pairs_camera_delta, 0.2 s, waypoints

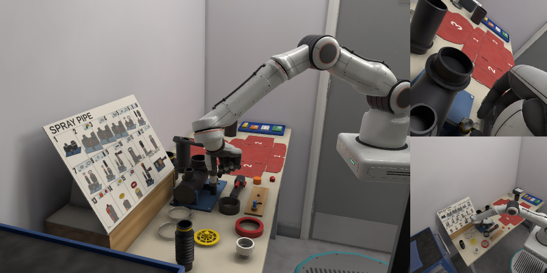R 48 161 1163, 4 91 41, 38 -39 84, 9, tips 24 44 154, 25 89 157, 9 61 105, -14 55 92, -30 56 84. Base. Camera 586, 1 -95 -32

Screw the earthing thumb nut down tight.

position x=+0 y=-5 z=-1 rotation rx=+0.0 ry=+0.0 rz=-0.1 grip=-1 thumb thumb_x=+1 thumb_y=+0 thumb_z=+1 index index_x=+0 index_y=+0 index_z=+0 middle middle_x=-1 middle_y=+1 middle_z=+0 ring ring_x=+0 ring_y=+0 ring_z=+1 little little_x=+0 little_y=+0 little_z=+1
